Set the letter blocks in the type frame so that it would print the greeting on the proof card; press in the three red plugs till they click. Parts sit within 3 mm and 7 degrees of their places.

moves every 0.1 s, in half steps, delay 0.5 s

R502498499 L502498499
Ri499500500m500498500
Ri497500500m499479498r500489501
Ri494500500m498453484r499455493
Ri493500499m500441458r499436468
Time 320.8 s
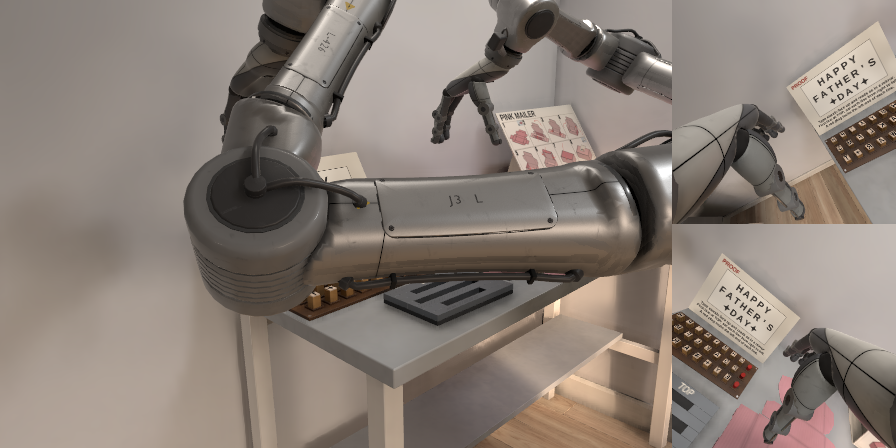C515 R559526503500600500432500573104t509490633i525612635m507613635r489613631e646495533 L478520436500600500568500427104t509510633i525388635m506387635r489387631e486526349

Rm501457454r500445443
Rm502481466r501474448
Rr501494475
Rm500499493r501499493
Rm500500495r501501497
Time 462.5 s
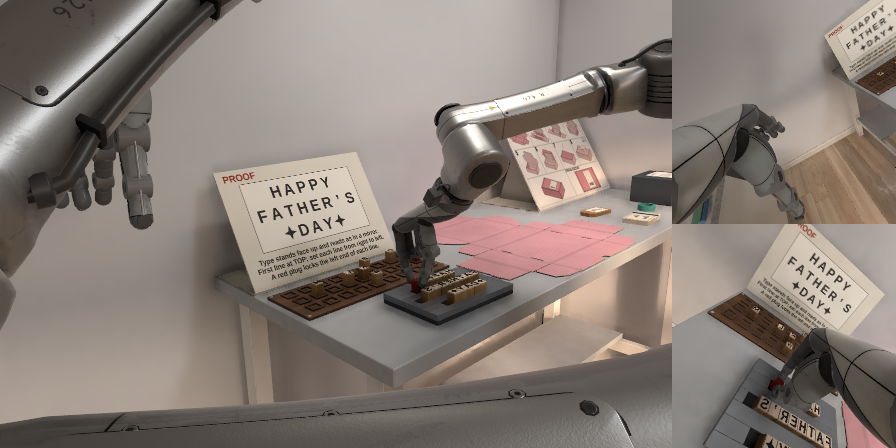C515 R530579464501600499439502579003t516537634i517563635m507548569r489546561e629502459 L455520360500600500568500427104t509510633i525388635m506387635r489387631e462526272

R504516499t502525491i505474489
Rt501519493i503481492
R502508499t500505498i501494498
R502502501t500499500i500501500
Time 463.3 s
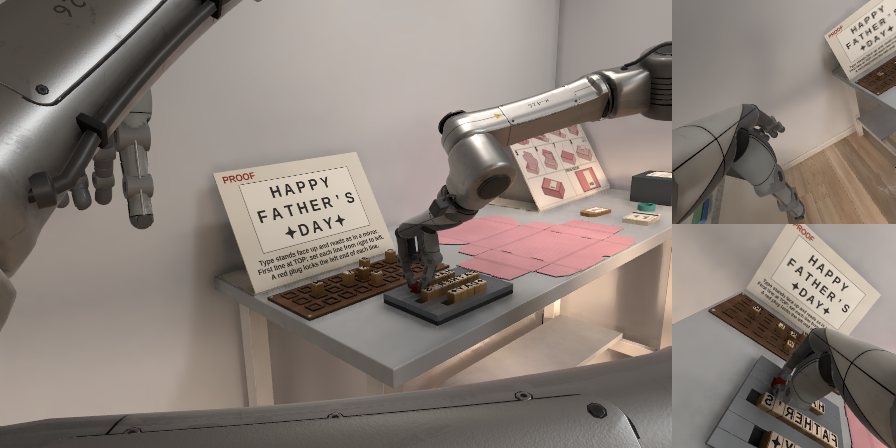C515 R531581463497600502439497579001t517538634i517563635m507548568r489547560e629503460 L455520359500600500568500427104t509510633i525388635m506387635r489387631e462526272

Rt499494500i499506500m500499503r500498504
Rt499492500m500500505r500497507
Rt499492501m500497506r500498508
R505496497502500501500t498491501m500499507r500499506
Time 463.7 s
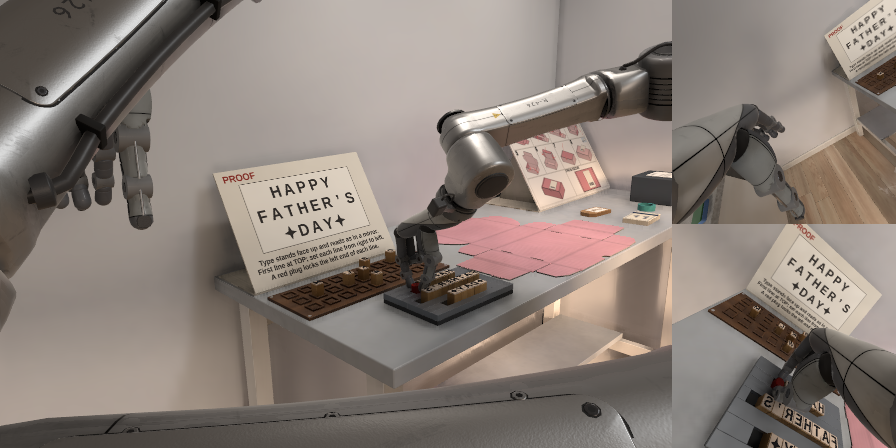C515 R530581463498600502439498579005t516536634i517565635m507548568r489547560e629503459 L455520360500600500568500427104t509510633i525388635m506387635r489387631e462526273

R505494495t499495501i500497500m500500508r500500505
Rt499497501i500495500
Rt499496501
Ri501494500
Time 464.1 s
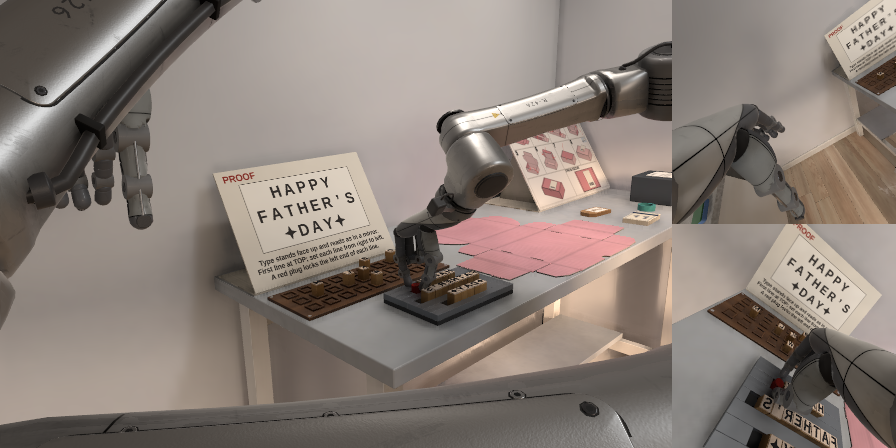C515 R530581464498600502439498579009t516534633i516571635m507548572r489544565e629503459 L455520360500600500568500427104t509510633i525388635m506387635r489387631e462526272

Ri501495500
Ri501495500
Ri500494500
Rt500502500i501494498m500500499r500500499
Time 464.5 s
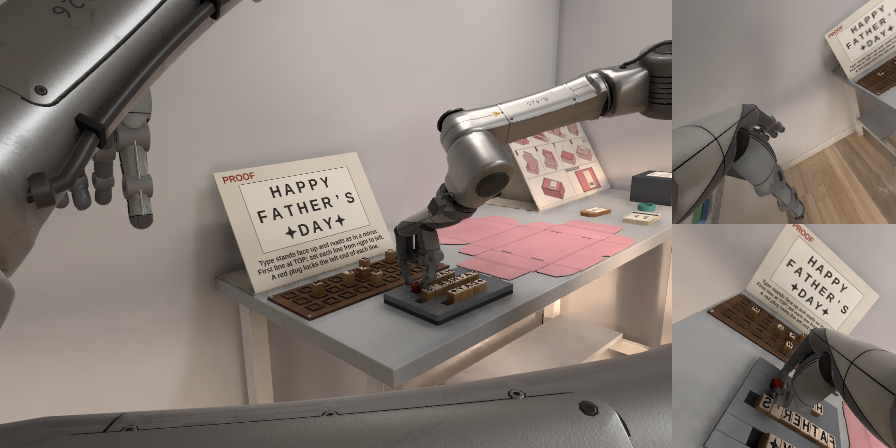C515 R531581463498600502439497579007t516534633i516568636m507547580r489544571e629503459 L455520360500600500568500427104t509510633i525388635m506387635r489387631e462526272

Rt501512497i503485494m500500497r500500497
Rt502523492i505476488m500500496
R503500497t502526489i505471485r500500497
R505504497t502525490m500500497r500500497
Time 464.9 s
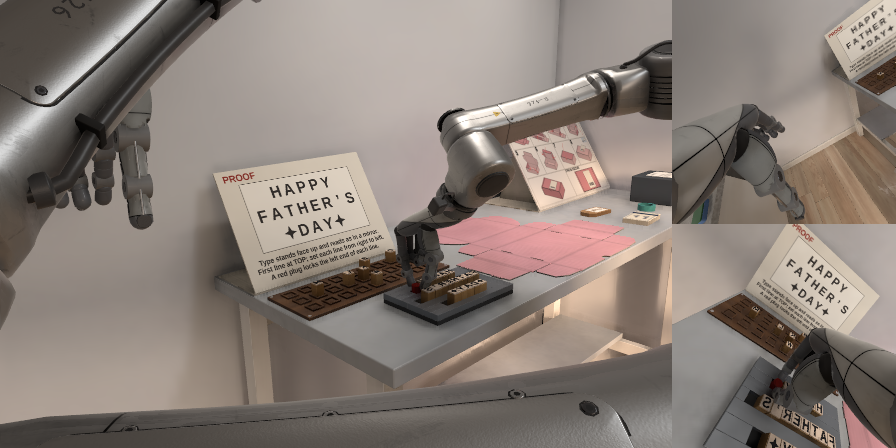C515 R531581463498600502439497579005t516534633i517563636m507547580r489544571e629503459 L455520360500600500568500427104t509510633i525388635m506387635r489387631e462526272

R505508497t502525490i506471486m500500497r500500497
R505510497t502525490m500500497r500500497
R505514497t502525490m500500497r500501497
R504514499t502525490m500500497r500501497
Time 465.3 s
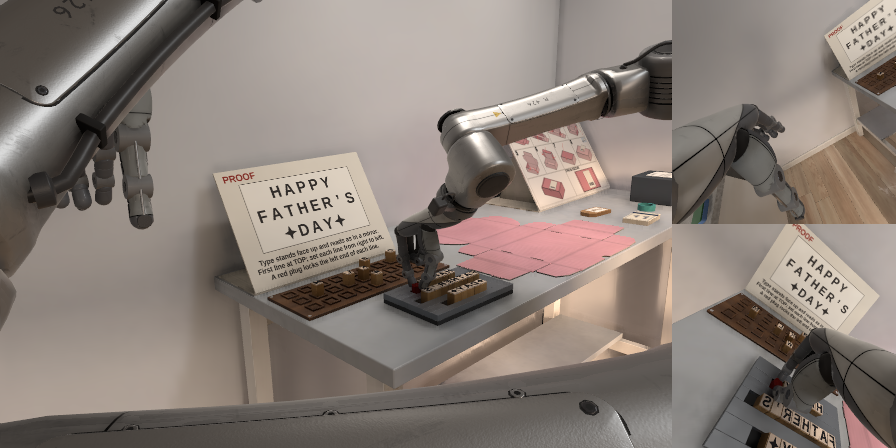C515 R531581464498600503439497579001t516536633i517561635m507547577r489544569e629503459 L455520360500600500568500427104t509510633i525388635m506387635r489387631e462526272

Rt501517495i504480492m500500498r500500499
R502502499t500504499i501495499m500500501r500499501
R501498498t500500499i499500500m500500502r500499502
R499498498t500499499i497500499
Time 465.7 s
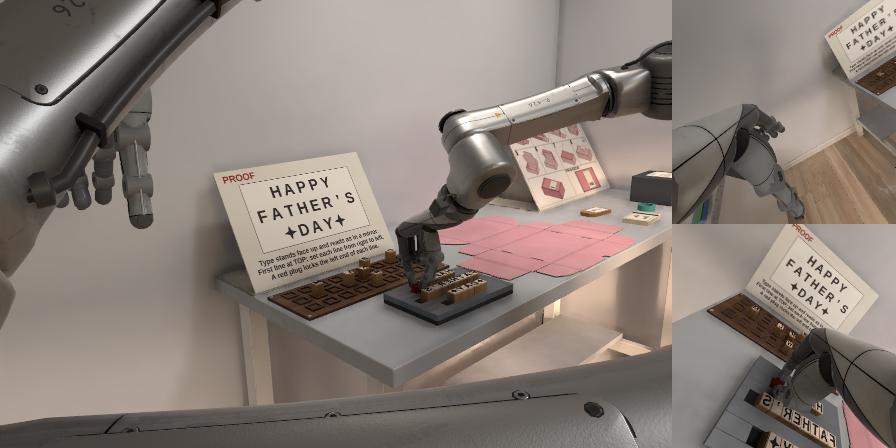C515 R531581463497600503439496579001t517537633i517561635m507547574r489544565e629503459 L455520359500600500568500427104t509510633i525388635m506387635r489387631e462526272

Ri499500499
Rt500499500i500501499
Rt499497501i499503500
Rt499493501i499508500m500500502r500500503
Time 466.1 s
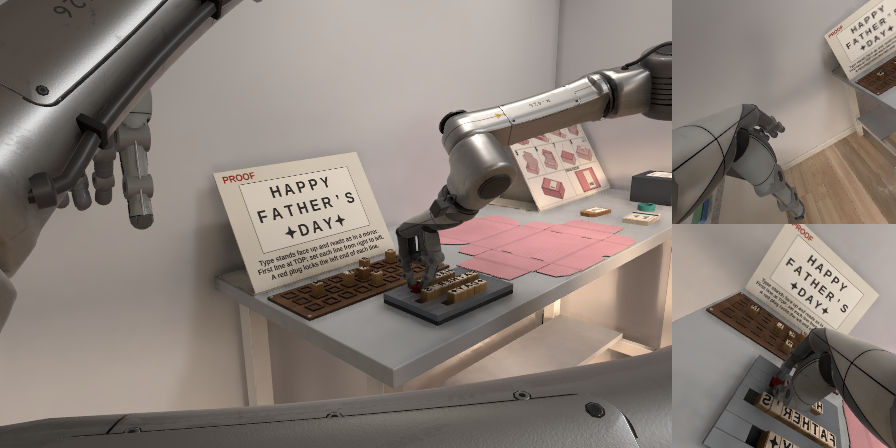C515 R531581464498600503439496579001t516537633i520562636m507547572r489544563e629503459 L455520360500600500568500427104t509510633i525388635m506387635r489387631e462526272

R501486498t498491502i499508500r500500504
R502468501i500503500m499500502r500500505
R502460515m499500502
R504468534m500500502
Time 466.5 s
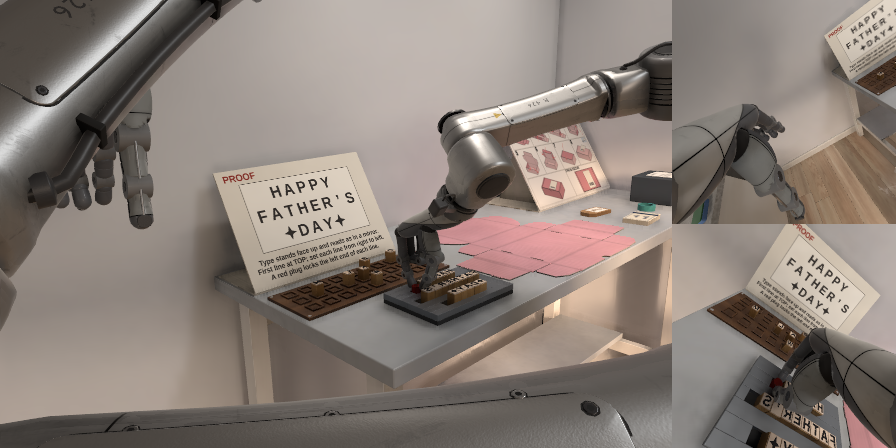C515 R531581464498600502439497579004t516535632i517564635m507548574r489544565e629503459 L455520360500600500568500427104t509510633i525388635m506387635r489387631e462526272

R503480561500498500500t501503500m500499503
R503490583t501505500m500500502r500500501
R506496597500498500500t501505500m500500502
R505498599m500500502
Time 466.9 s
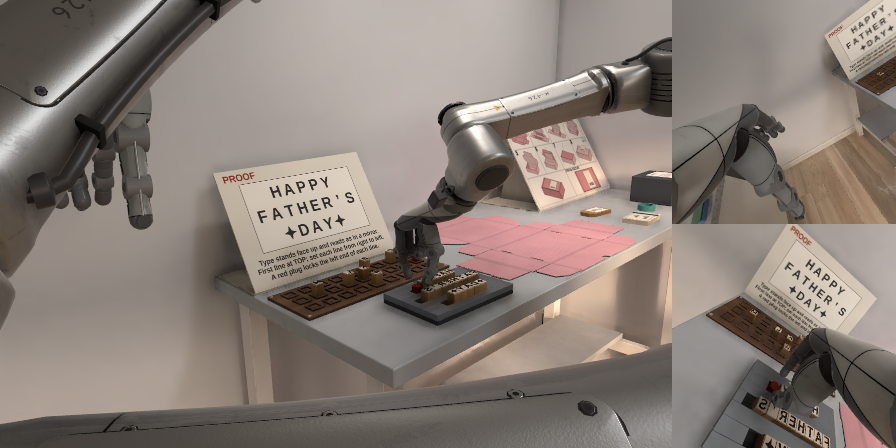C515 R531577464498600502439497579015t515528634i517570635m507548576r489544569e630502459 L455520360500600500568500427104t509510633i525388635m506387635r489387631e462526272

R504498596
R505500594501498502500
R504504596
R506512597
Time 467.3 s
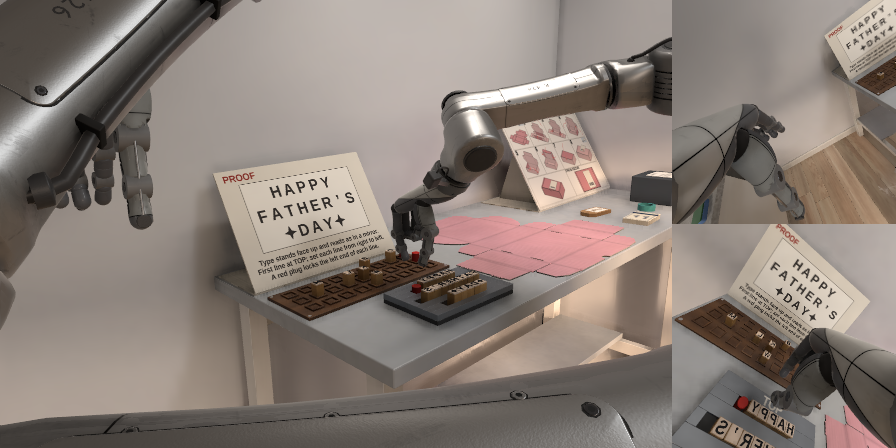C515 R531574478499600502438497579012t515530634i517569635m507547579r489544571e633502460 L455520360500600500568500427104t509510633i525388635m506387635r489387631e462526272

R505516584502498501500
R504518565
R504512542
R501506521
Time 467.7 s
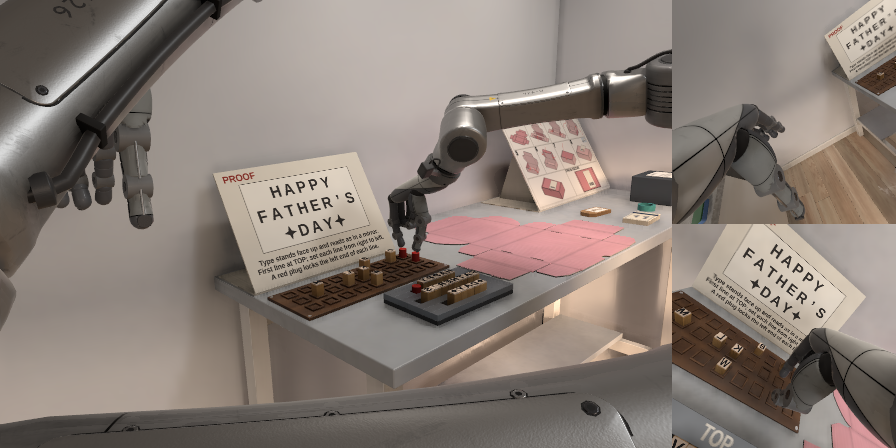C515 R531574499499600502437498578010t515532634i517569635m507547580r489544571e633507461 L455520360500600500568500427104t509510633i525388635m506387635r489387631e462526272

R502502509
hold
hold
hold
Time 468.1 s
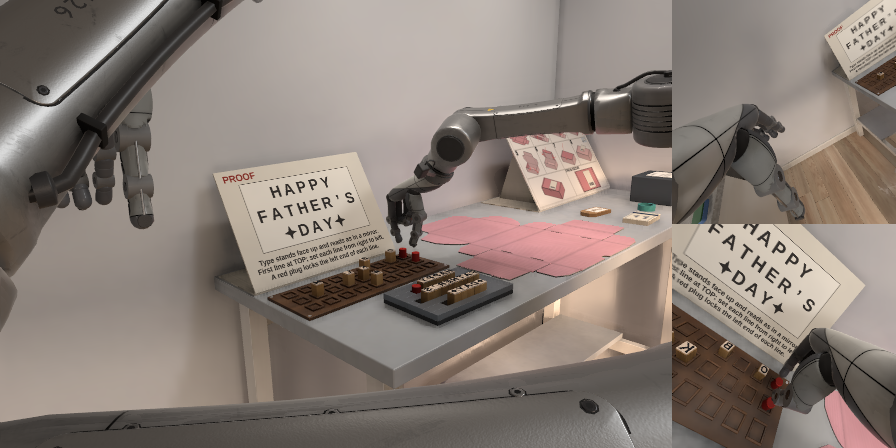C515 R532577514499600502436498577010t515532634i517569635m507547580r489544571e629514461 L455520360500600500568500427104t509510633i525388635m506387635r489387631e462526272

hold
R499506502
R497512505499498502500
R497518503
R498518499t500501500
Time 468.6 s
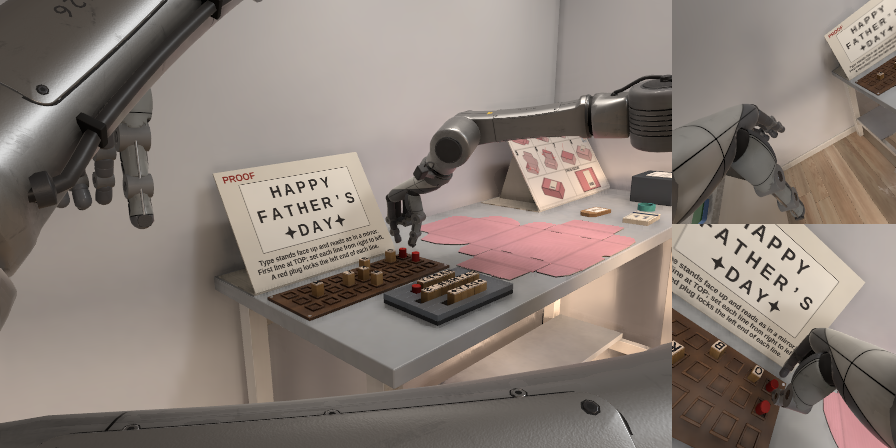C515 R532578517498600502436497577010t515532634i517569635m507547580r489544571e628516461 L455520360500600500568500427104t509510633i525388635m506387635r489387631e462526272

R501512496t501504500i500496500
R503506497
Rt501505500i500496500
R502500499t500504500i500496500
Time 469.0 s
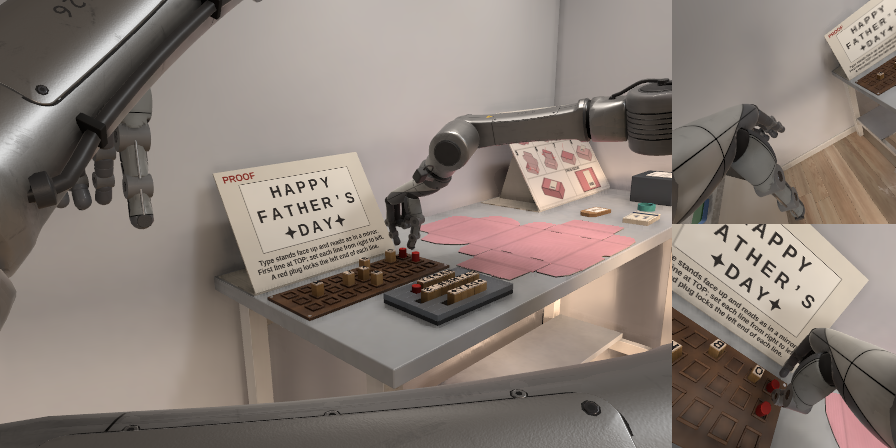C515 R531580518498600502436497577010t515532634i517569635m507547580r489544571e627517461 L455520360500600500568500427104t509510633i525388635m506387635r489387631e462526272

Rt500502500i500498500
R502496499t500504499i501495499m500500499
R502482499t501508497i502491497m500500497r500500497
R501466498t501512496i502488496m500500496
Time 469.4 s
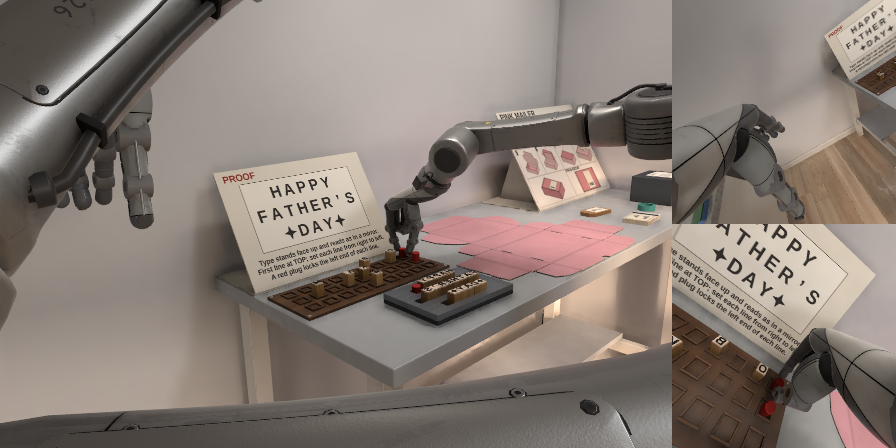C515 R531583518498600502436497576005t516535634i517566635m507547580r489544571e627519461 L455520360500600500568500427104t509510633i525388635m506387635r489387631e462526272

R501454490500502500500t501512496r500500497
R502452476t501513496i502487496m500500497r500500497
R501460440t501513496m500500497r500500497e513456497
R501474409500502500500t501513496m500500497r500500497e517452496
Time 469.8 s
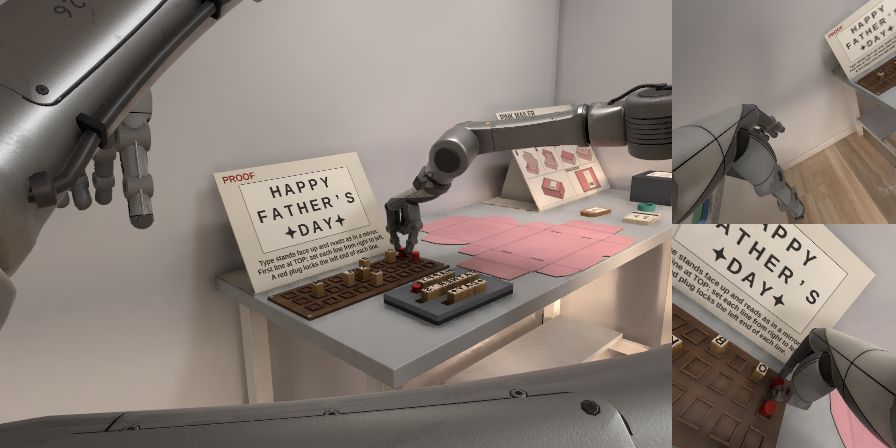C515 R531582518498600502436497576003t516537634i517565636m507547580r489544571e627519461 L455520360500600500568500427104t509510633i525388635m506387635r489387631e462526272

R501484393t501514496i502487495m500500497r500501497
R502494389t501514496m500500497r500501497
R501498391t501514496m500500497r500501497
R499498390499502498500t501514495m500500497r500501497
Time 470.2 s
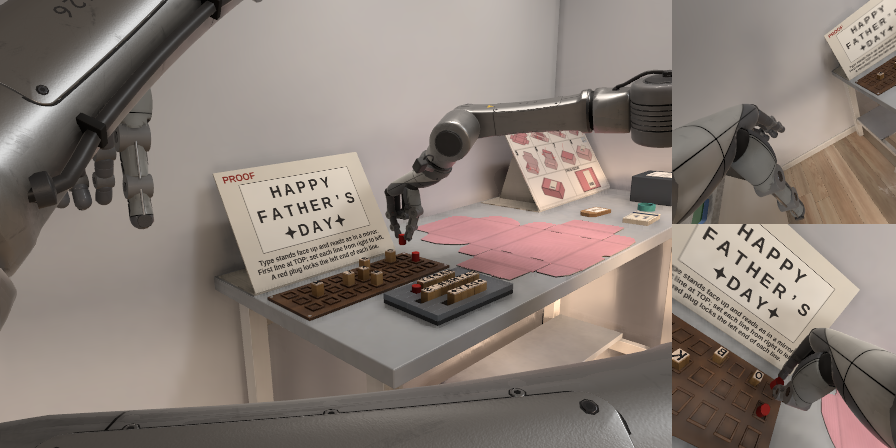C515 R531574515497600502436497577002t516537634i517564635m507547576r489544567e628514461 L455520360500600500568500427104t509510633i525388635m506387635r489387631e462526272

R499498390t501514495m500500497
R500498388t501514495m500501498r500501499
R502500389498502499500t501513496m500501498r500501499
R501504393t501513496m500501499
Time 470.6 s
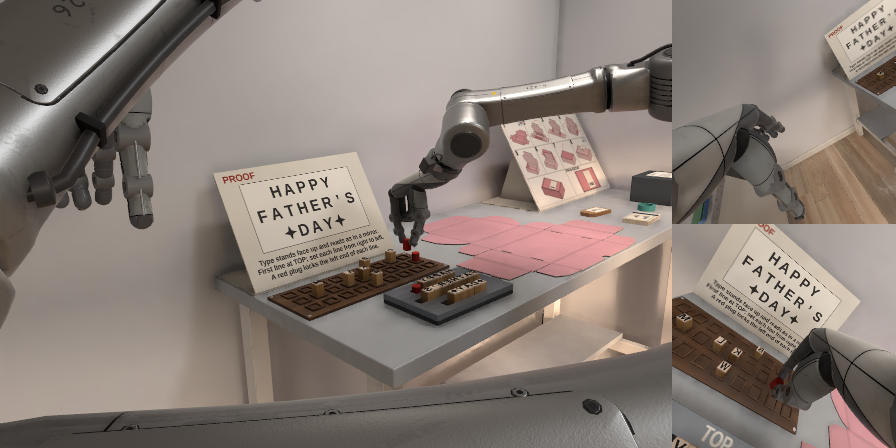C515 R531571493497600503437496578002t516537634i518564635m507547572r489545563e634504460 L455520360500600500568500427104t509510633i525388635m506387635r489387631e462525272

R501510409
R500516430
R500528459
R503536482
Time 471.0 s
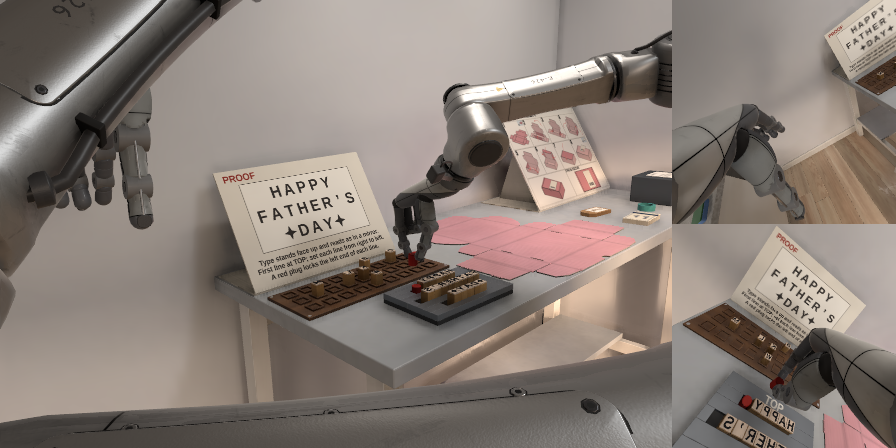C515 R531571470497600503438496578002t516538634i518564635m507548569r489546561e633499459 L455520360500600500568500427104t509510633i525388635m506387635r489387631e462525272

R503526497
hold
hold
hold
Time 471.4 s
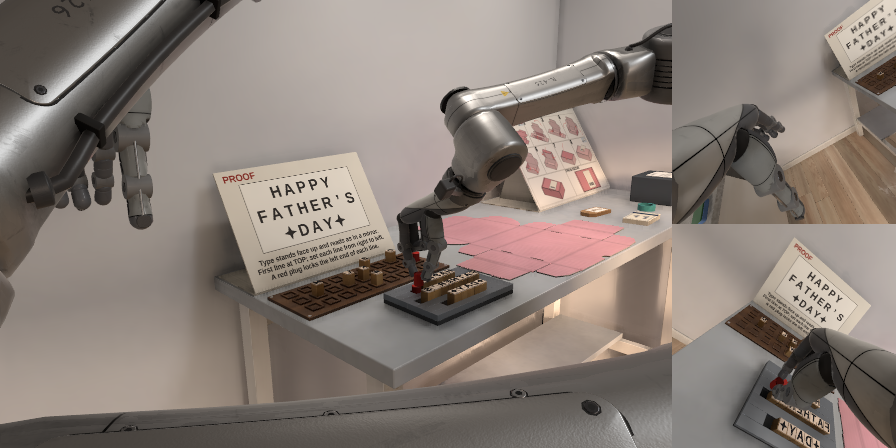C515 R530573452497600503438496579002t516538634i518564635m507548568r489546560e628497458 L455520360500600500568500427104t509510633i525388635m506387635r489387631e462525272

hold
R502498499500502500500
hold
hold
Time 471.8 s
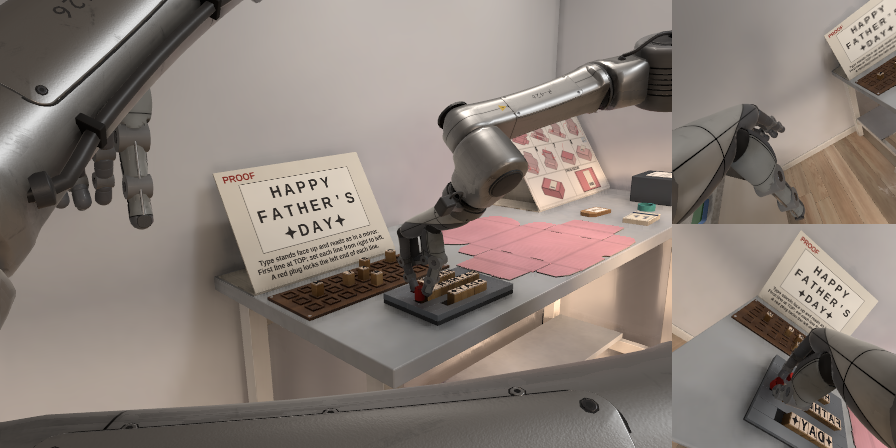C515 R531578452498600502439497579002t516538634i518564635m507548568r489546560e626500458 L455520360500600500568500427104t509510633i525388635m506387635r489387631e462525272

R502498501t503517494i502484494
R505500505497500497500t504526490i504475489r500500501
R506502510491500494500t504529488i505472487
R506504510491500494500t504529487
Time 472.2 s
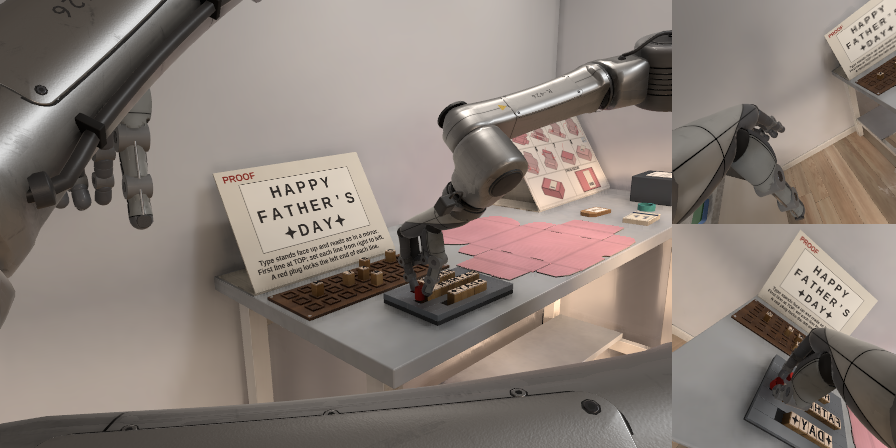C515 R531578451498600502439497579002t516538634i518564635m507548568r489546560e626500458 L455520360500600500568500427104t509510633i525388635m506387635r489387631e462525272

R505506505496500499500t504529487i506471486
R504506499503500503500t504529487r500500499
R505506495507500506500t504528488
R503508495507500506500t504528488
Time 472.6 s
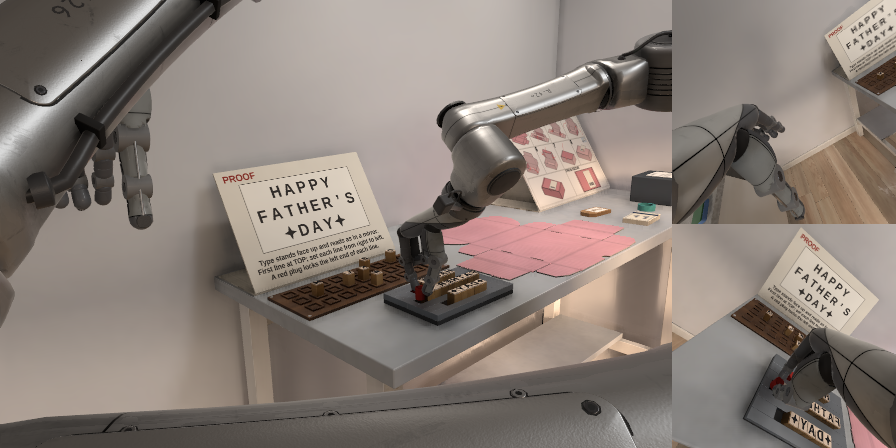C515 R531578452499600501439499579001t517538634i517563635m507548568r489546560e626500458 L455520360500600500568500427104t509510633i525388635m506387635r489387631e462525272

R503510497505500503500t504528488
R505512497t504528488
R505514497t504528488e494506500
R505516497t504528488e494506500
